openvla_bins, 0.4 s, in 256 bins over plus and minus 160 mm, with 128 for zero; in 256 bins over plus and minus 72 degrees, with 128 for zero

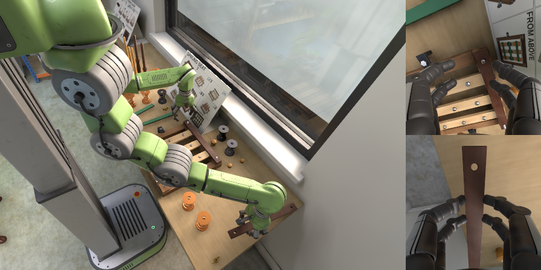R 183 352 846, -9 66 75, -41 -71 58, 23, tips 19 -17 147, 18 22 146, -18 21 146, -18 -18 146. L -98 -98 1141, -9 65 75, 97 -10 21, 58, tips 19 37 147, 18 -37 146, -18 -37 147, -18 36 147. Base. Camera 911, 9 -66 -75

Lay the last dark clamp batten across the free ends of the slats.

126 73 133 124 161 166 17 128 128 128 128 128 128 128 128 128 128 128 128 128 128 128 128 128 128 117 128 128 128 128 128 128 128 128 128 128 128 128 128 128 128
